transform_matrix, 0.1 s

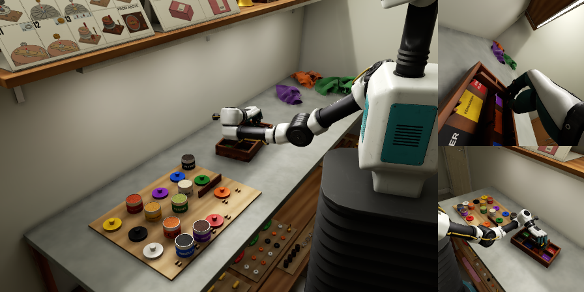R 467 -524 75, -37 -42 -83, -14 -85 50, 2, tips 15 38 124, 24 54 126, 6 55 125, -10 43 56, -22 42 50. Base. Camera 190 904 792, 26 -83 -50, -96 -30 -1
matrix: 0.917 -0.145 -0.372 0.467 -0.306 -0.854 -0.421 -0.524 -0.257 0.500 -0.827 0.075; gripper: 0.002; thumb: 0.015 0.038 0.124; index: 0.024 0.054 0.126; middle: 0.006 0.055 0.125; ring: -0.010 0.043 0.056; little: -0.022 0.042 0.050
base: 0.000 0.000 0.000

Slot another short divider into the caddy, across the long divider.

matrix: 0.927 -0.166 -0.337 0.466 -0.308 -0.850 -0.428 -0.522 -0.216 0.500 -0.839 0.070; gripper: 0.000; thumb: 0.016 0.049 0.120; index: 0.023 0.048 0.123; middle: 0.006 0.049 0.122; little: -0.021 0.042 0.050
